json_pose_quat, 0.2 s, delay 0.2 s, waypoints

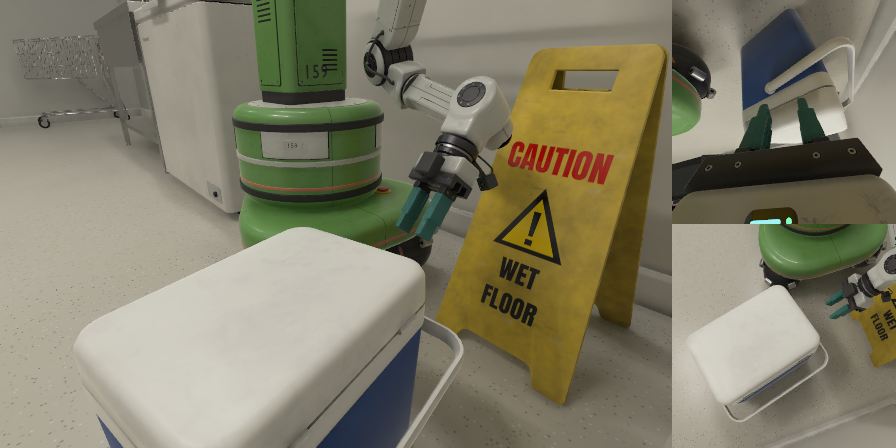R 430 -138 345, -1 -61 -79, 98 -14 10, 38. Camera 789 -575 591, -73 56 -40, 62 79 -2
{"arm": {"position": [0.430, -0.138, 0.345], "rotation": [0.243, 0.726, 0.608, -0.210], "gripper": 0.038}}

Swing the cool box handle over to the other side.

{"arm": {"position": [0.496, -0.133, 0.311], "rotation": [0.149, 0.547, 0.752, -0.336]}}
